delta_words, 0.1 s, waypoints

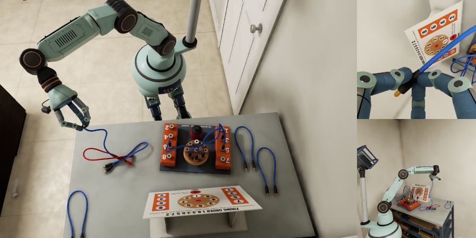R -322 772 410, 56 56 -61, 60 23 76, 5, tips 0 -15 144, 4 7 143, -6 6 141. Base. Camera 1213, 0 87 49, 100 0 0

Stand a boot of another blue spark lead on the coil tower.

R up 6 tipnear 2 tipleft 14 open 32t500532476i466477460m531480467 B500500500
